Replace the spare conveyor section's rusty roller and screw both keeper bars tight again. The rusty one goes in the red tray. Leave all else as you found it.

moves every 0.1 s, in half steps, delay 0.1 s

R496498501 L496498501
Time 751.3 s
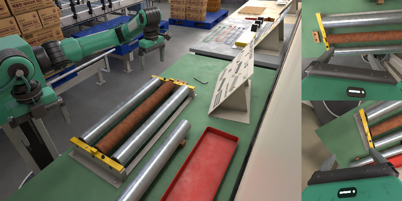C536 R416598358499600500575500566110e348582309 L495603469499600500425500434110e453587541

R493498505 L489498493
R485498512e497486499 L477498483
R473498526e489468493 L456496465
R461498541e484456491 L435496448
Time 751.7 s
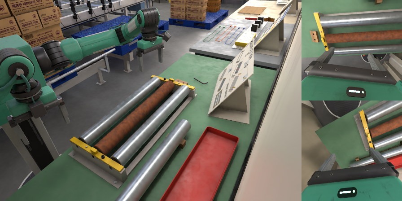C536 R414598360499600500576501566110e347581309 L492603466499600500425500434110e453587541

R452498551e483442493 L423496436
R448500552e478438493 L420498435
R458498544e485442499 L432498445
R471498531e490458501 L450498460
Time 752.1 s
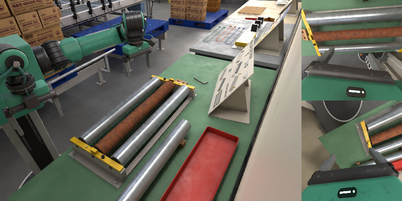C536 R405598370500600500575501566110e343570307 L477602453500600501425500434110e457583537

R483498517e494476502 L471500476
hold
hold
L496498501
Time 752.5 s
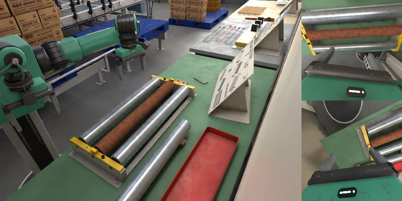C536 R402598373499600500576500566110e342563307 L472603449500600500425500434110e459581534

hold
hold
R496498501 L496496501
R494498502 L494494500
hold
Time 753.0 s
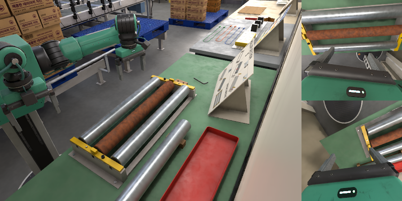C536 R402598373499600500576500565110e342563307 L472602449499600500425500434110e459581534

R496496499
hold
hold
hold
B500505503
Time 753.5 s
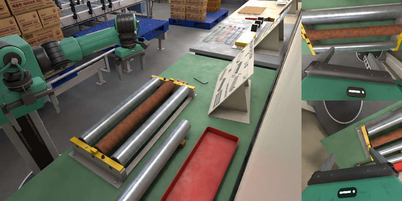C536 R402598373499600500576500565110e341563307 L472602449499600500425500434110e459581534

B500513508
B501523514
B501533520
B501542526
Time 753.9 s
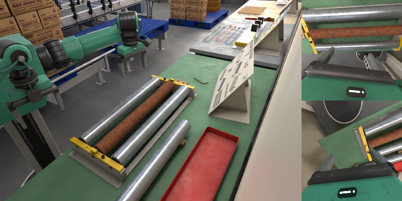C536 R407598377500600500574500567110e348563310 L475602455500600501427500432110e461581540

B500549531
B500556535
B500562538
B500566541
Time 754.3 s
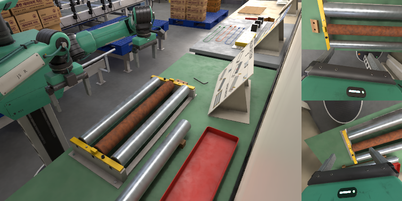C536 R427598399499600500568500573110e375563326 L489602482499600500433500426110e466581565

R499500503 B500568542
B500569543
B500569543
B500567541
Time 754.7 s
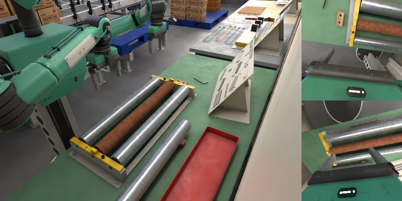C536 R453598431499600500559500581110e409563353 L504602521499600500442500418110e471581601

B500563539
B500558536
B500553533
B500545528
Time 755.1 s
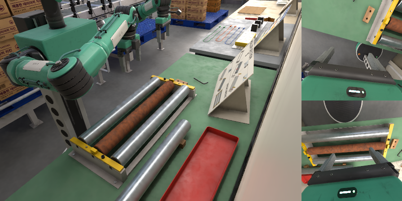C536 R473598465499600500549501587110e438563381 L513602560499600500452499412110e472581635

B500536523
B501527517
B501518511
hold
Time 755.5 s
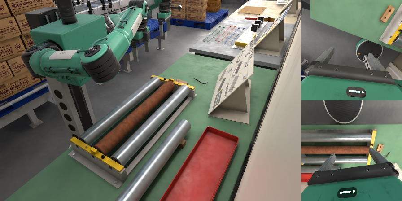C536 R483598486499600500543501590110e454563400 L516602584499600500458499409110e470581655

hold
hold
hold
hold
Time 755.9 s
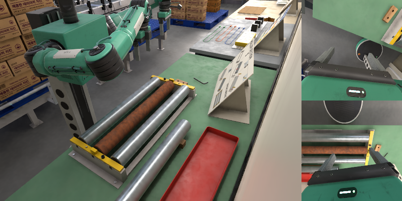C536 R484598488499600500542500591110e456563402 L516602585499600500459500409110e470580658

R501502502496490499460e499486503 L506506494500504500460
R503504497494474500460e493462505 L515512476500508500460
R506508492489452500460e491446512 L532524451500514500460
R511512490483434500460e500464519 L548538432499518498460e551452465
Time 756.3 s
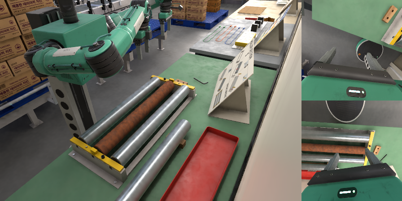C536 R485598488500600497534503594074e456560403 L518604584499600500456500410088e472579657

R516518490480418496460e502464523 L560548422499522498460e558428454
R520518491479410495479e501470521 L568550417499526498474e564416442
R521516493478408491500e502486512 L567552413499526498500e570416427
R521518493479408488500e503506503 L566554411499526498500e573430417
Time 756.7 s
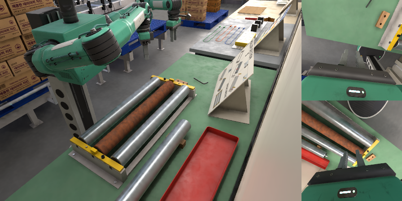C536 R488602486506599485480516597025e455551407 L531613569499600500443499418023e484566648

R521518495482408485500e499510490 L566552411499526498500e571434407
R522516497485408482500 L566554411499528498500e568436396
R522516501486410479500 L566552411497526499500e564440385
R522516503490408476500e486540458 L567552413497526499500e562458379
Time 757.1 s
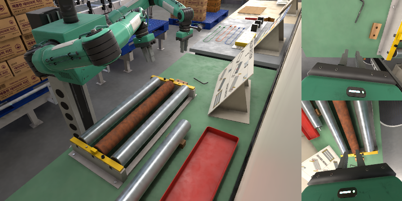C536 R494606485528595484427532561025e455553405 L545625551499600501428500430023e499552629

R523514505494408477500e479552446 L565556418499526496500
R521516505496408476500 L558564423499524496500
R517514507500410477500 L542574443499516498500
R514514510502408476500 L524578466497510499500
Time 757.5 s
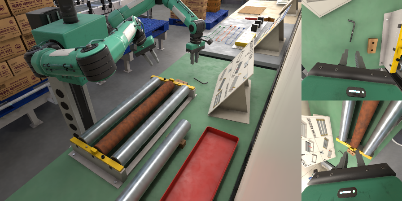C536 R499610486548588504412548502025e450561395 L559638534499600501417500444023e511548606

R512514511507408477500 L508564487
R510514511511408477500 L501542496
R509512507514414480500 L497520499
R506512506513422483500
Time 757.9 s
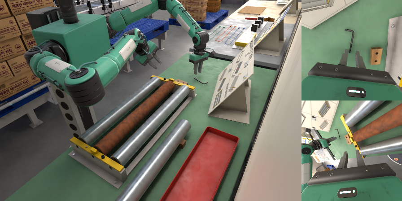C536 R502613489547579540437561452025e441575382 L563651530499600500415499448023e516555599

R504508505511442488500
R501504504507462491500
hold
R498498501501494497500
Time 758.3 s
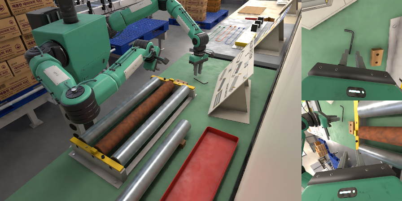C536 R504616489531571563468570436025e437586378 L563653530500600500415500448023e516555599

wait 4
L498498501
hold
hold
hold
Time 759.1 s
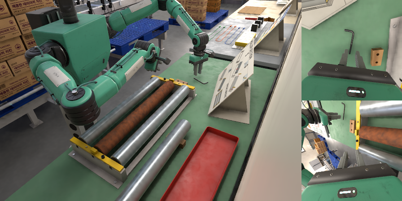C536 R504616490530571564471571436025e437587378 L563653530500600499415500448023e516555599

L498514501e505502485
L499532503e509502476
L501542502502500499500e510500467
L503544501e509494459
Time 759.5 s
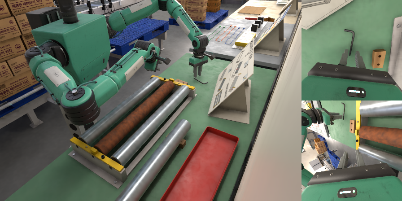C536 R504616490530571564471571436025e437587378 L563657530500600500415499448023e516555597

L500538500e509496459
R496498499 L498526501e507498470
L498512501e505502483
L498504501499500498476
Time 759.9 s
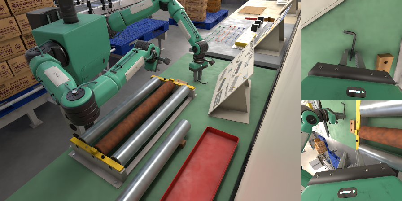C536 R504615490530571564471571436025e437587378 L563664530500600500415500448023e518553590

hold
hold
hold
L499500503
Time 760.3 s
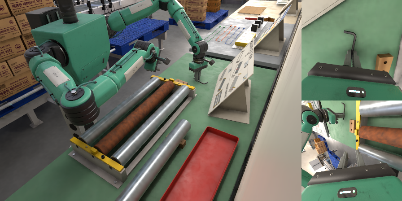C536 R504616489530571564471571436025e437587378 L563664530500600500415500448005e518553590

L499488503
L496470501
L488442496499500503500
L473424490496496506500
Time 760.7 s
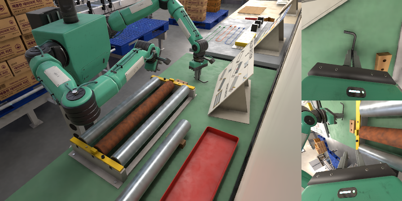C536 R504616490530571564471571436025e437587378 L563660530500600500415500448005e517552591

L445424477489488510500
L417434463481482517500
L399444455476478521500
L390450452474476524500
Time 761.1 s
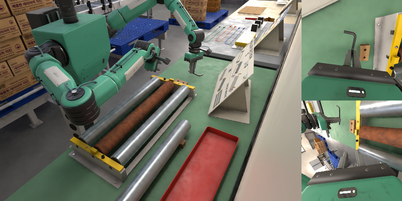C536 R504616490530571564471571436025e437587378 L551646525492599490421487441005e513545598

L385450449473474526500
L385450449473474526500
L384450447473476526500
L386450447472476524500
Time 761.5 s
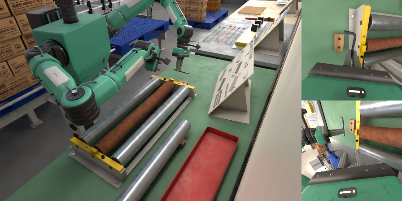C536 R504616490530571564471571436025e437587378 L528636514479593469437463432005e508543608

L387450448471474525500
L389450450472474524500
L397452453474476524500
L409456458478480521500
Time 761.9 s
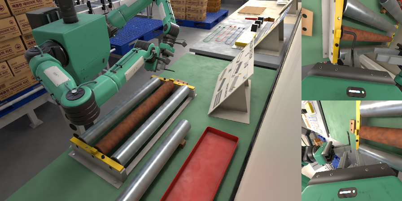C536 R504616490530571564471571436025e437587378 L505626503472580447457441432005e504543615

L434470468483486517500
L457480481489492510500
L480490492
L492496496498498501500
